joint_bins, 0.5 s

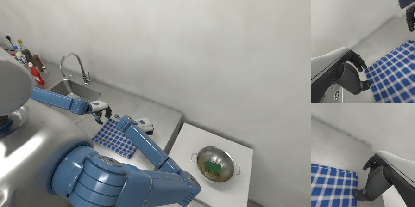R joints 30 30 -67 118 1 -100 88, 579 -78 131, 2 1 -100, 93 -37 2, 57, tips 21 13 177, 22 120 178, 8 62 106, -15 57 94, -31 55 85. L joints 47 58 -86 133 13 -75 85, 535 206 172, 2 0 -100, -100 0 -2, 45, tips 22 -34 176, 34 -99 178, 9 -100 178, -14 -57 94, -30 -55 85. Torso joints 637. Camera -10 -437 1149, 63 29 -72, 45 -89 3

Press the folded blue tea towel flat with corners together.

124 103 136 110 119 95 155 57 128 139 128 128 114 128 128 128 128 128 128 128 128 128 128 132 136 125 127 130 137 127 83 128 128 128 128 128 128 128 128 128 128 128 128 128 128 128 127
